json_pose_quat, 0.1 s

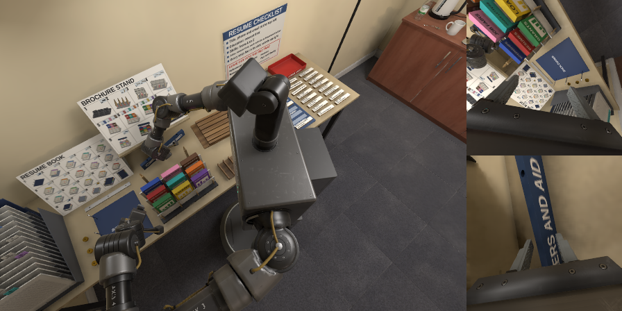R 537 -438 46, 21 -61 -76, -53 58 -62, 46. L 532 74 356, 34 -45 -83, 44 85 -28, 98. Base. Camera 158 306 1184, -3 -49 -87, -99 12 -3
{"right": {"position": [0.537, -0.438, 0.046], "rotation": [0.002, -0.302, 0.888, -0.346], "gripper": 0.046}, "left": {"position": [0.532, 0.074, 0.356], "rotation": [0.220, 0.191, 0.937, -0.193], "gripper": 0.098}, "base": [0.000, 0.000, 0.000]}

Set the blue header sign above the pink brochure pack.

{"right": {"position": [0.539, -0.444, 0.039], "rotation": [0.003, -0.303, 0.888, -0.346]}}
